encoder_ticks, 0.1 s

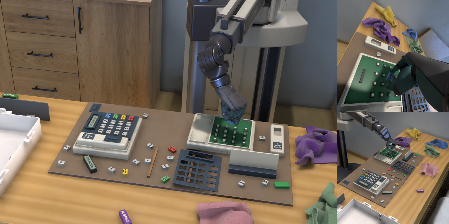R joints 30 83 74 32 -77 -84, 579 -194 95, -5 -7 -100, 67 74 -8, 4, tips 15 29 121, 15 66 123, 7 32 71, -8 28 64, -17 31 56. Torso joints 711. Base. Camera 1940 -592 1025, -83 11 -54, 11 99 3
2388,2992,74,2416,1170,1095,4,15,29,121,15,66,123,7,32,71,-8,28,64,-17,31,56,711,0,0,2048

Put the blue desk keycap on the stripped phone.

2347,2985,76,2414,1101,984,0,16,40,118,17,55,121,7,32,71,-8,28,63,-16,31,57,711,0,0,2048
